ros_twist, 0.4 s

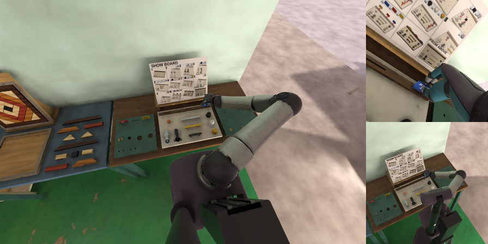R 597 -172 940, 15 1 -99, 99 1 15, 0, tips 15 38 124, 24 51 125, 5 51 125, -10 43 56, -22 42 51. Base. Head -12 60. Camera 8 138 1753, 49 -10 -87, -20 -98 0

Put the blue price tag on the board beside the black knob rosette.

twist: {linear: {x: -0.001, y: 0.002, z: -0.009}, angular: {x: 0.00, y: 0.00, z: 0.00}}
gripper: {position: 0.000}
thumb: {thumb_x: 0.000, thumb_y: 0.000, thumb_z: 0.000}
index: {index_x: 0.000, index_y: 0.000, index_z: 0.000}
middle: {middle_x: 0.000, middle_y: 0.000, middle_z: 0.000}
ring: {ring_x: 0.000, ring_y: 0.000, ring_z: 0.000}
little: {little_x: 0.000, little_y: 0.000, little_z: 0.000}
cmd_vel: {linear: {x: 0.000, y: 0.000}, angular: {z: 0.000}}
head: {pan: 0.00, tilt: 0.00}
